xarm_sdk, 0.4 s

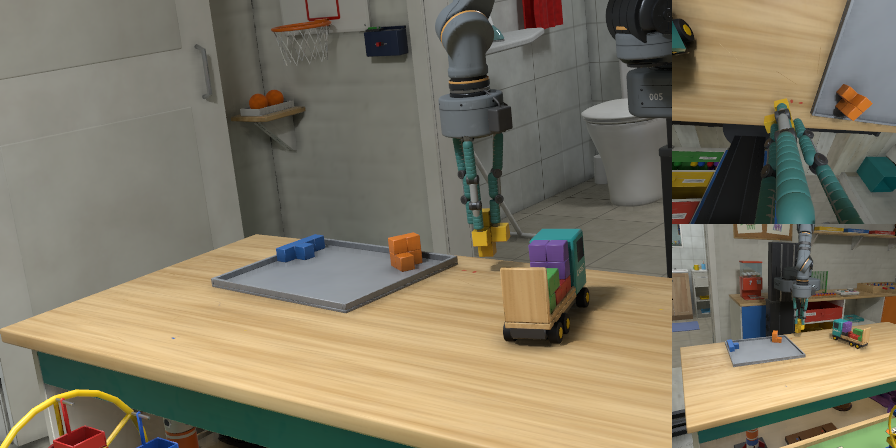R 504 -161 95, 0 -1 -100, 76 -65 0, 28. Base. Camera 1923 867 533, -70 -67 -23, -66 74 -12
arm.set_servo_cartesian([504.0, -161.5, 94.7, 179.9, 0.5, 49.7])
arm.set_gripper_position(188)
base.move(0.0, 0.0, 0.0)

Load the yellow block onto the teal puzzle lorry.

arm.set_servo_cartesian([504.8, -162.0, 97.7, 180.0, 0.5, 49.7])
arm.set_gripper_position(125)
